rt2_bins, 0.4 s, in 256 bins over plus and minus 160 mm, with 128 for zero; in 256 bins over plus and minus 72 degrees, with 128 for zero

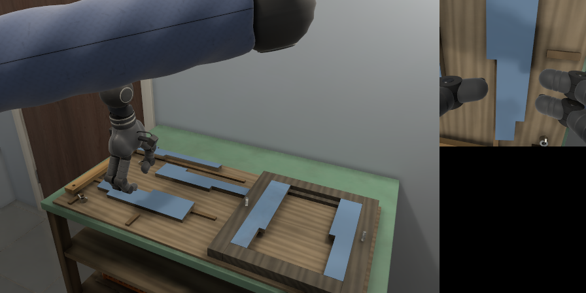R 576 -93 96, 15 5 -99, -93 -33 -15, 50, tips 0 -37 160, 15 36 162, -15 35 162. Base. Camera 133 -842 648, 63 62 -47, 71 -70 1

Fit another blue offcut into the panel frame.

0 128 131 116 128 128 128 170 128 128 128 128 128 128 128 128 128 128 128 128
